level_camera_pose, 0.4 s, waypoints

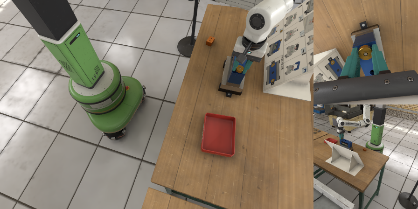R 275 581 468, 0 100 1, -91 0 42, 28. Base. Camera 1561, -7 87 48, 100 8 0
R569645367500600501409500542028 B500500500

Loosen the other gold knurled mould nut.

R568645367501600500400501500043
